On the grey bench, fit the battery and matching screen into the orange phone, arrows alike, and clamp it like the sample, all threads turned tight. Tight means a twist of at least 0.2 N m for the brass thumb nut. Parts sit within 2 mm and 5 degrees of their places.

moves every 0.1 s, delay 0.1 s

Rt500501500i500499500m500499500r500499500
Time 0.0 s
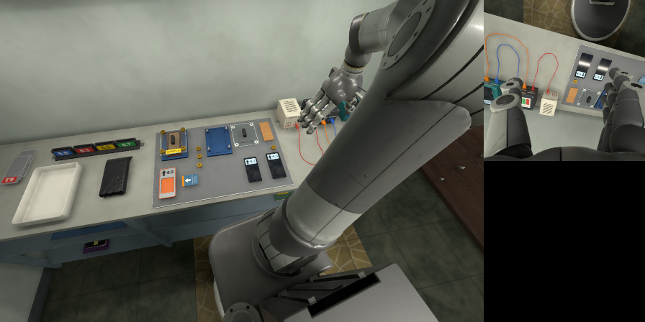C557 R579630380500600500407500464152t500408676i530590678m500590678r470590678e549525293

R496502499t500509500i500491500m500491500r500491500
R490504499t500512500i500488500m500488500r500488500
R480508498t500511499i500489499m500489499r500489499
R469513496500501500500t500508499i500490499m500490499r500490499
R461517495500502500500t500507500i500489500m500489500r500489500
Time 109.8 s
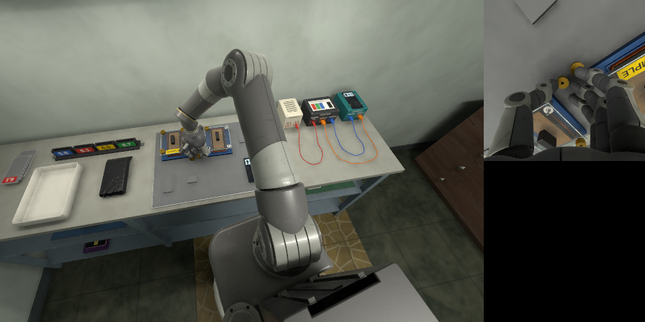C557 R445713399498600500413498549020t500477676i530526675m500520678r470520678e504574359

R503510498i500500502
Rt500501500
hold
R503508498
R503505498
R503502498
R503497498
R502492499e500495498
R500486500t500501500i500498500m500499500r500499500e502492497
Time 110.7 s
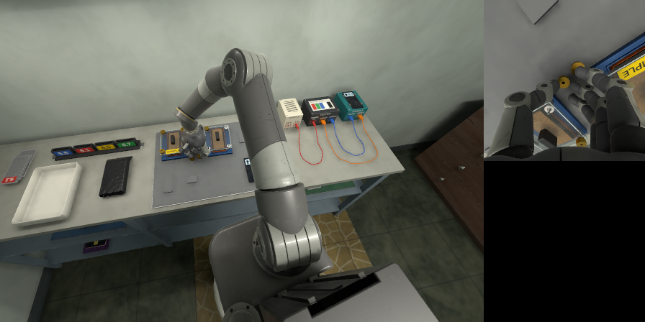C557 R446712398499600500413500549017t500479674i530527677m500520677r470520677e504573358

R500484500t500502499i500498500m500498500r500498500e502490495
R501486499t500500501i500497501m500499501r500499501e502491495
R500490500i500497501e502494497
R500493501i500497501
R500497500i500495500
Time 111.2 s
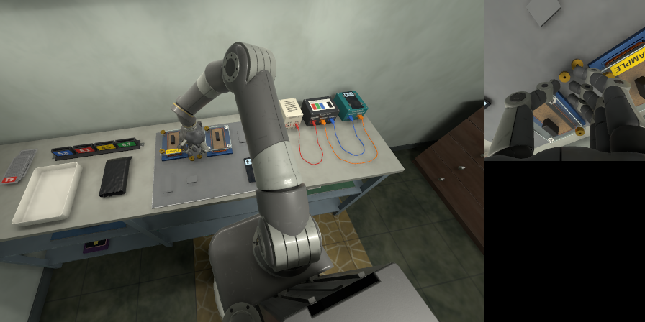C557 R446705398500600500412500548016t500480675i530524678m500519678r470519678e505569356

R500499500i500499500m500499500r500499500
Rt500503499i500499499m500498499r500498499
Rt500500501i500498500m500501500r500501500
Rt500494500i500502500m500506500r500506500
Rt500489501i500508501m500511501r500511501
Ri500508500m500509500r500509500
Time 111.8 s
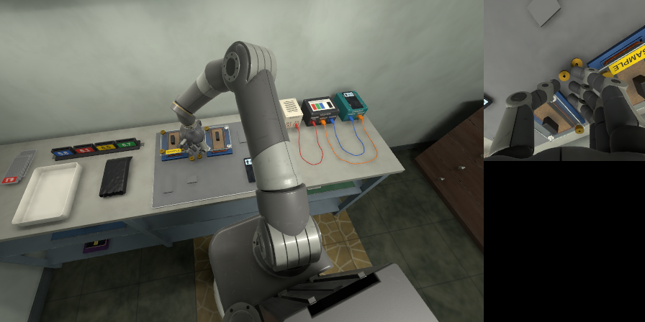C557 R446704398500600500412500548017t500479676i530520678m500519678r470519678e506569356

hold
Rt500497500
hold
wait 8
R500505500
R500510499
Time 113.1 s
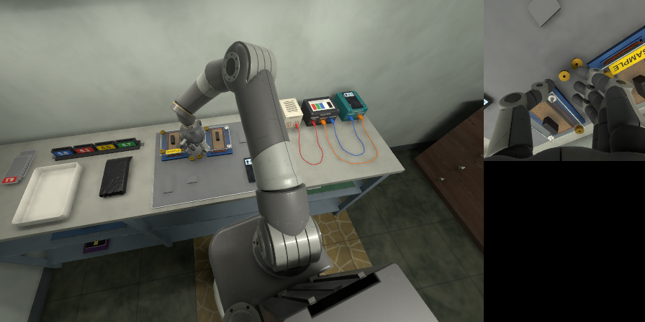C557 R446704398500600500412500548036t500470676i530528678m500528678r470528678e506569356

R500510499
R500507500
hold
hold
R500500500
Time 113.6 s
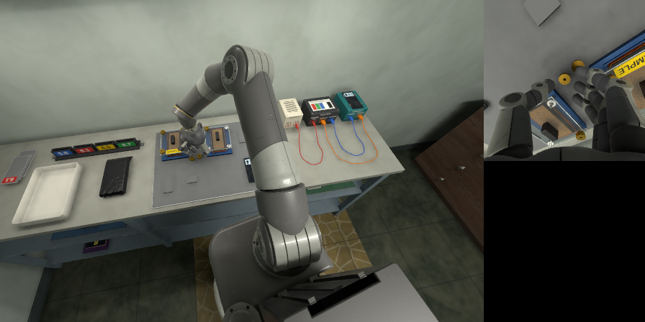C557 R446709398500600500413500548036t500470676i530528678m500528678r470528678e505571357

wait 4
R500503500
R500507500
R500512500
R500515500501500500500t500505500i500496500m500496500r500496500
R500513500i500495500m500490500r500490500
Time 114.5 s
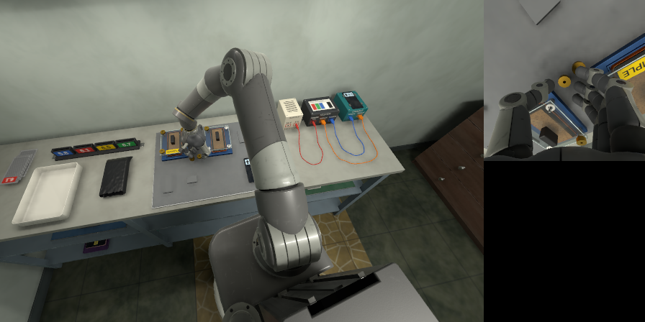C557 R446712398500600500412500548035t500470676i530527677m500528678r470528678e504573358

R502512499t500505499i500493501m500496500r500496500
Rt500505500i500499502m500495500r500495500
R504511498t500505500i500499502m500497500r500497500
hold
Rt500503500r500498500
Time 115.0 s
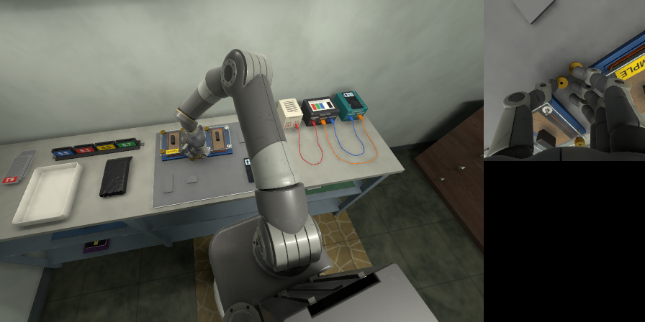C557 R445713399497600501413497549019t500477676i530523676m500520678r470520678e504574359

hold
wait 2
Ri500504502
R504509497t500503499i500503502m500499500r500499500
R504506498t500505498i500502502m500498499r500498499
R503502498t500505498i500500502m500497499r500497499
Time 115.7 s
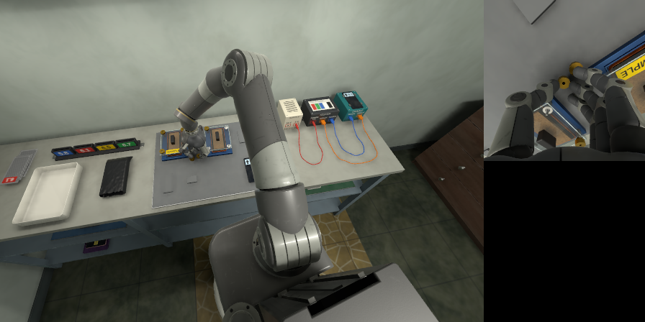C557 R445713398498600500413498549016t500480675i530525675m500519678r470518678e504574359

R503498498
R502492499m500499500
R501487500t500502500m500499500
R500484500i500499500
R500486500i500499500m500499500
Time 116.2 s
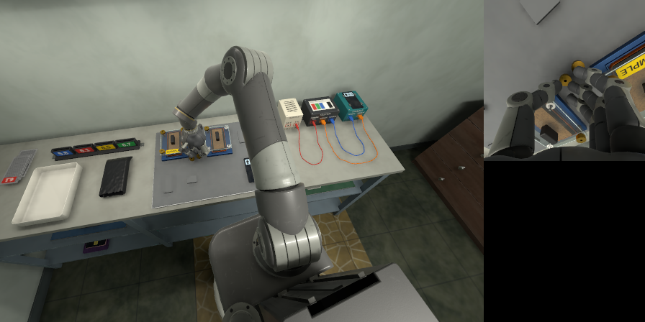C557 R446710398500600501413499548009t500484674i530525677m500516677r470516677e504571357

R500489500t500495502i500497501m500502501r500502501
R500493500i500497501
R500497500i500496501r500502501
R500499500i500496500
Rm500501500
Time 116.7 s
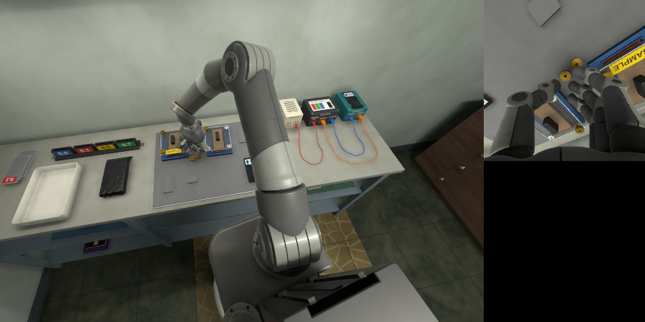C557 R446705398500600501412500548014t500481676i530521678m500518678r470518678e505568355

Rt500499500
Rt500495500i500503500m500504500r500504500
Rt500489500i500510500m500510500r500511500
Rr500510500
hold
hold
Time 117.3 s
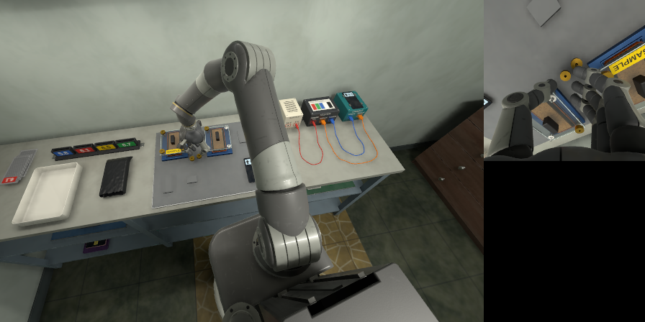C557 R446704398500600501413500548030t500472676i530526678m500526678r470526678e505568355

hold
hold
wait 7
R499502500500498500500
R499503500500496500500
R499506501499496500500
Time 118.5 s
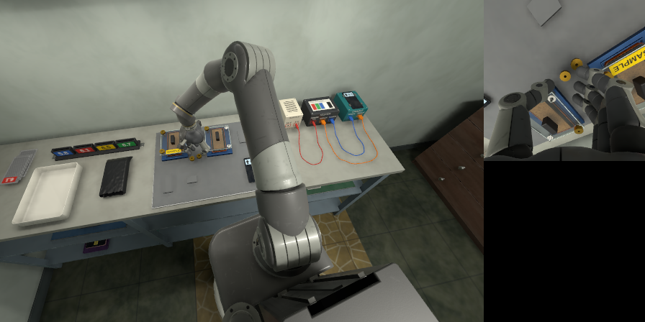C557 R446705398500600501411500547036t500469676i530529678m500528678r470528678e505568355

R499508501499496500500
R499508500500497500500
R500506500
hold
R500501500
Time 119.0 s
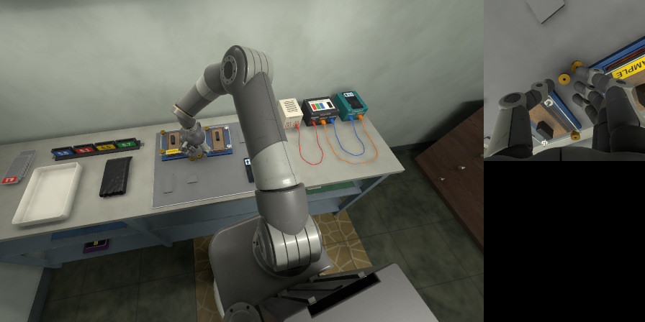C557 R446709398500600500409500542036t500469676i530529678m500528678r470528678e504571357

hold
hold
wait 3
R500503500
R500507500
R500513500
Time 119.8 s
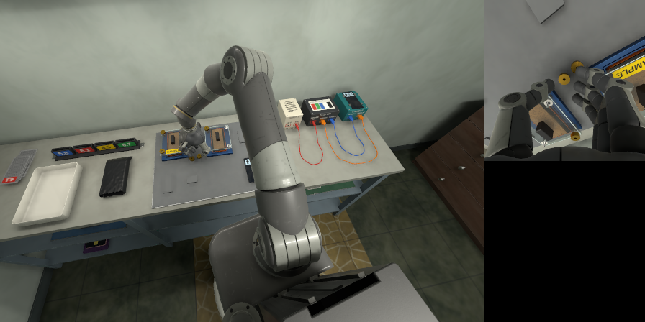C557 R446709398500600500409500542036t500469676i530529678m500528678r470528678e504572357

R500515500t500504500i500495500m500496500r500496500e500511506
R501512500t500510500m500495500r500495500
R503513499t500505500i500492501m500495500r500495500
R503513499t500505500i500498501m500495500r500495500
Rt500504500m500495500r500495500
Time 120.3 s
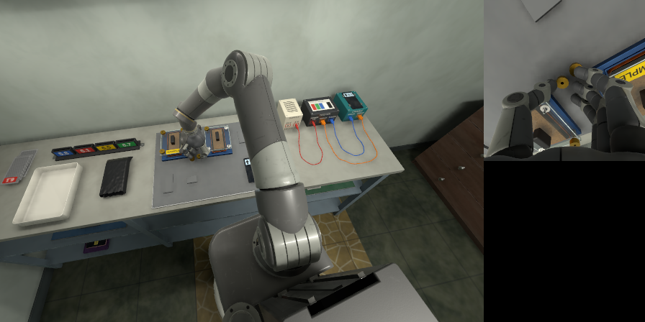C557 R444713399498600500409498542025t500475676i530524676m500523678r470524678e504575360

Ri500499502m500496500r500495500
R505511498500500497500i500498503r500497500
Ri500504503r500499500
Rt500504498i500502502m500498499r500498499
Rt500506498i500501502m500497499r500497499
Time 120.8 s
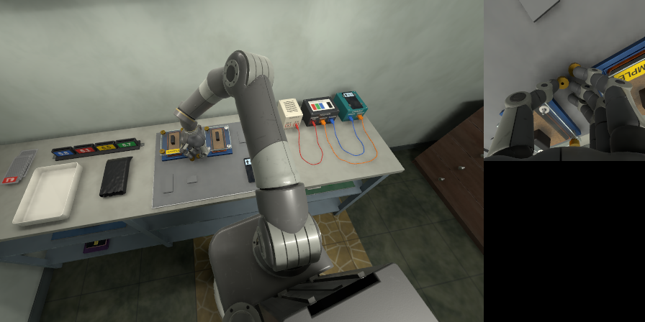C557 R444713399497600500409497542018t500478676i530524676m500519678r470519678e505575360

Ri500500502
R504509498
R504506498
R504503498i500499502
R503498499m500499500
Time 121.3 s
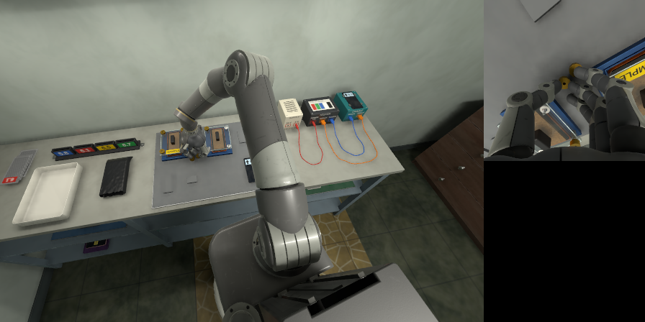C557 R445713399497600500409498542010t500483674i530525676m500517677r470516677e505575359

R503493499t500501500
R501487500m500499500r500499500
R500484500t500495502i500494501m500502501r500502501
R500486499
R500490500
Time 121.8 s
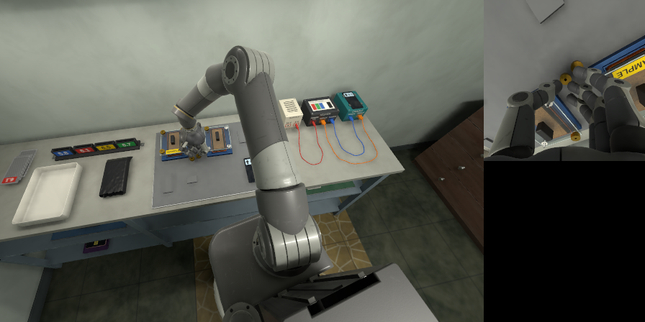C557 R446708398500600500409500542009t500484674i530523677m500516677r470516677e505571357

R500493501
R500496501t500499500r500501500
hold
hold
R500500500t500497500i500503500m500504500r500503500
Rt500490500i500510500m500511500r500510500
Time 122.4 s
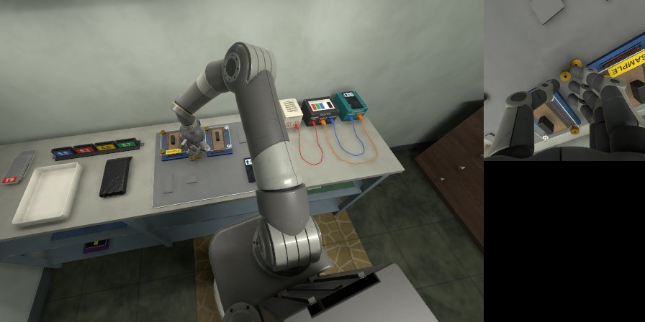C557 R446705398500600500409500542016t500479676i530519678m500518678r470518678e506569356

Rm500510500
hold
hold
hold
hold
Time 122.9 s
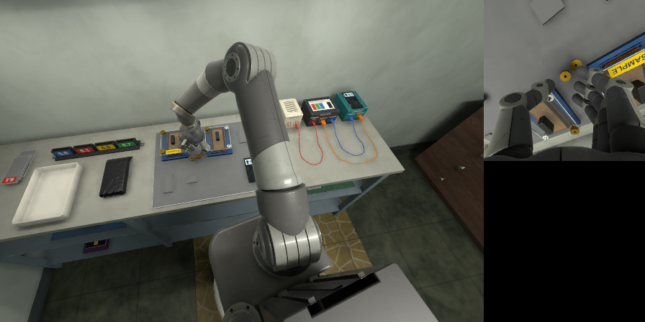C557 R446705398500600500409500542036t500469676i530529678m500529678r470528678e506569356

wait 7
R499505500
R498509501
R498509501
R499507500
hold
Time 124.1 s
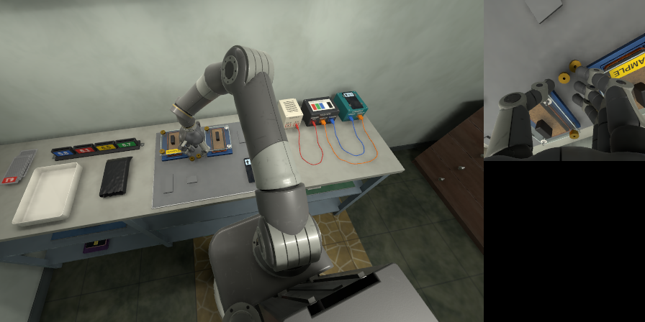C557 R445709398500600500409500542036t500469676i530529678m500529678r470528678e504572357

hold
hold
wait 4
R501504500
R501508500
R500512500
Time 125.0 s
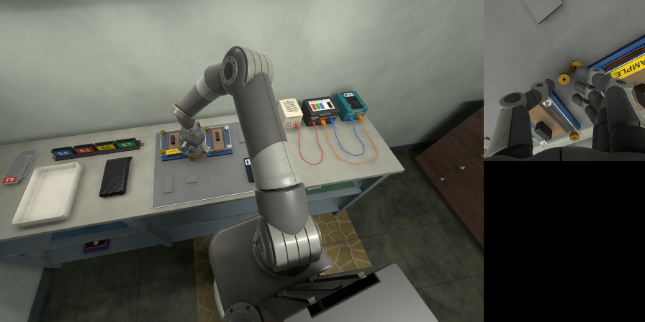C557 R445709398500600500409500542036t500469676i530529678m500529678r470528678e504572358

R500514500t500504500i500496500m500496500r500496500
R500512500t500505500i500495500m500495500r500495500
R502512499t500505500i500492501m500495500r500495500
Rt500505500m500495500r500495500
Rt500505500i500499502m500495500r500495500
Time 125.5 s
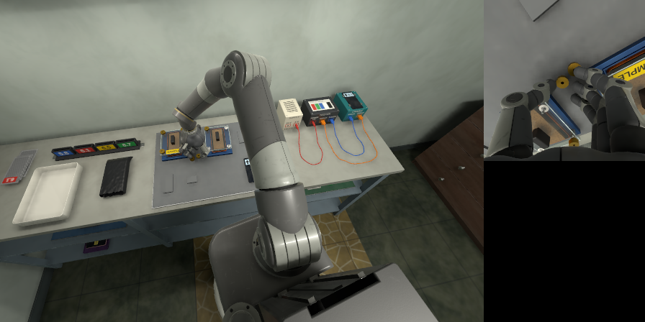C557 R444713399498600500409498542028t500473676i530524676m500524678r470524678e504575359

Rt500505500i500498502m500495500r500496500
Rm500497500r500497500
Ri500498502
hold
hold
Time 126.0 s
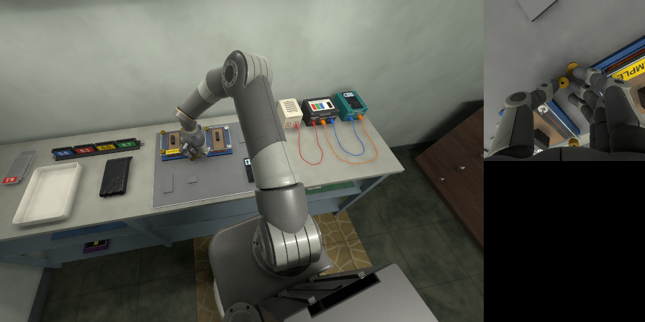C557 R444713399497600500410497543017t500479676i530523676m500519678r470519678e504575359

hold
R504509498t500501500i500502502m500499500r500499500
R505506498t500504498i500501501m500498499r500498499
R504503498t500506498i500500501m500497499r500497499
R503498498
R502492498
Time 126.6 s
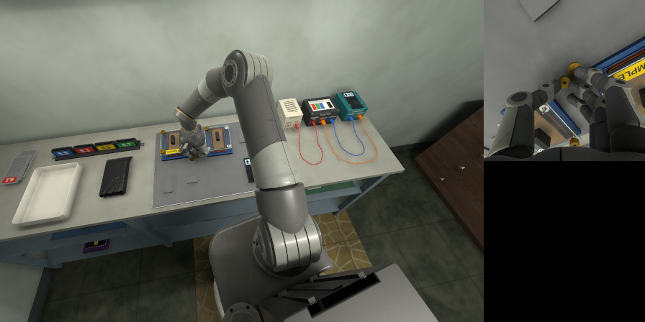C557 R445713399498600500410499543011t500483674i530526677m500517677r470517677e504575359

R501486499i500498500
R500485500t500495502i500495501m500502501r500503501
R500486500i500495501
R500490500
R500493500r500501500
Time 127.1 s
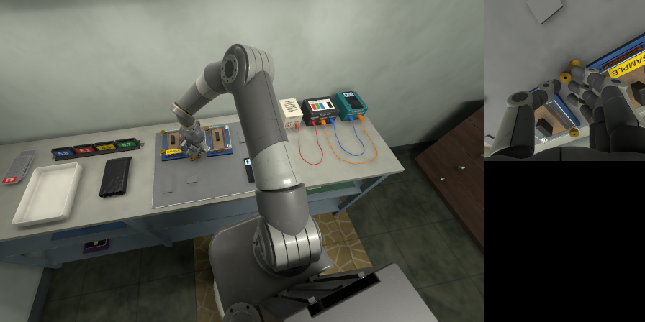C557 R445706398500600500409500542013t500481676i530520678m500518678r470518678e505570356

R500496500
hold
hold
Rt500496500i500503500m500504500r500504500
Rt500489500i500510500m500511500r500510500
Rt500490500m500510500
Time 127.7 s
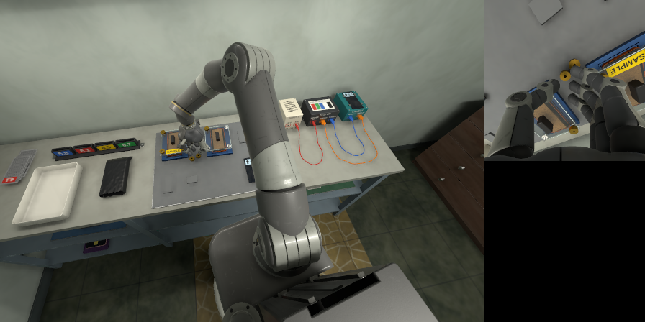C557 R445704398500600500409500542022t500477676i530522678m500522678r470522678e505569356

hold
hold
hold
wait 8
R500505500
R499510501
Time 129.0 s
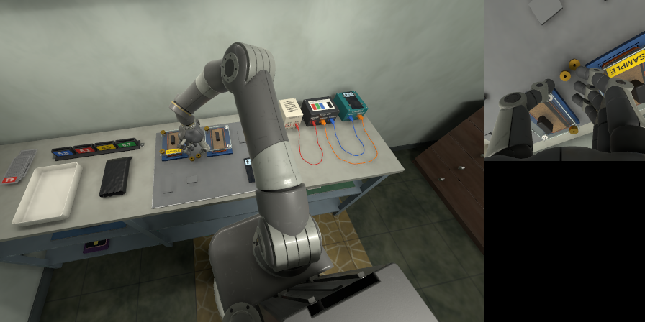C557 R445705398500600500409500542036t500469676i530529678m500528678r470528678e505569356

R499510501
R499507500
R500504500
hold
hold
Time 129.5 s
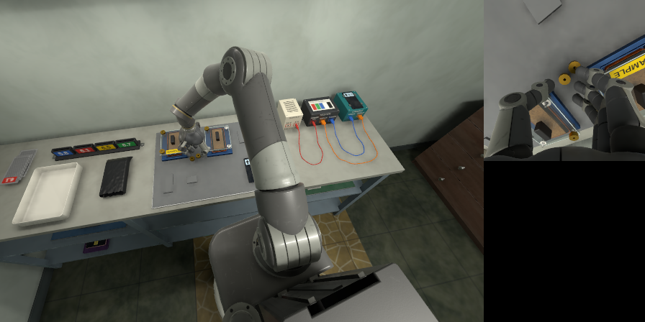C557 R445709399500600500409500542036t500469676i530529678m500528678r470528678e504572357

hold
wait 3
R500503500
R500507500
R500513500
R500515500501500500500t500505500i500495500m500495500r500496500
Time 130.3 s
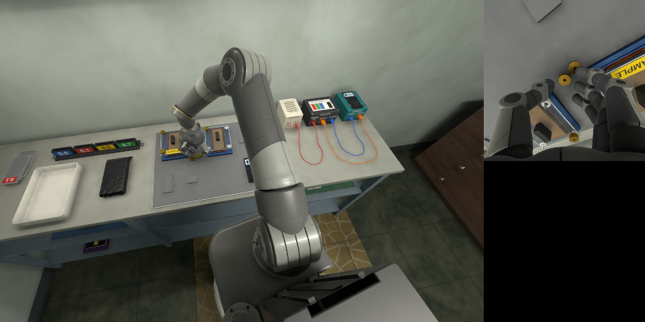C557 R445711399500600500409500542036t500469676i530529678m500528678r470528678e503574358

R500513499i500494500r500495500
R502513499500500499500t500505500i500492501m500494500
R503513498t500505500i500498501m500494500r500495500
Rt500505500i500498502m500495500r500495500
Rt500505500r500495500
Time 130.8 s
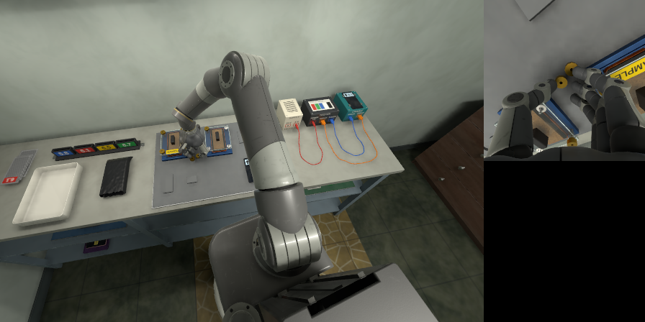C557 R443713400497600501409497542024t500475676i530523676m500522678r470523678e503575359

Ri500499502
Rt500502500
hold
hold
R505511497t500501500i500504502m500499500
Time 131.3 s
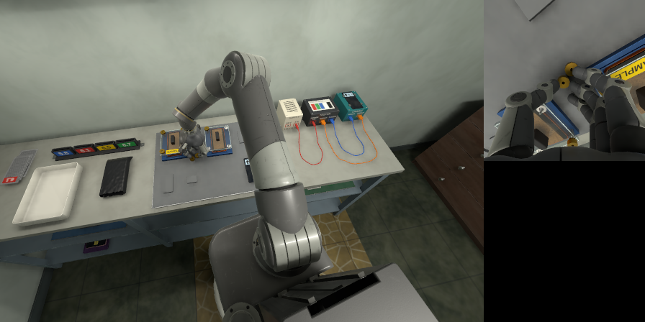C557 R443713400497600501410497543017t500479676i530523676m500519678r470518678e503575359

R505509497t500504499i500503502m500498499r500498500
R505507497t500505498i500501502m500497499r500497499
R503503498t500505498m500497499
R503498498e498499499
R502493498i500498501
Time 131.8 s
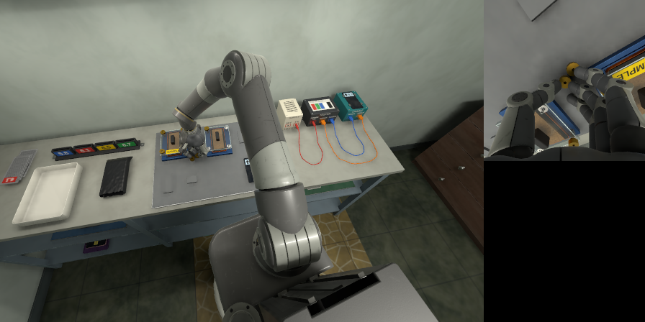C557 R444713399498600500410498543011t500483675i530526676m500517677r470516677e503575359

R501488499t500495502i500492501m500502501r500503501
R500485500
R500486500
R500489500i500498500m500501500
R500493499t500499500
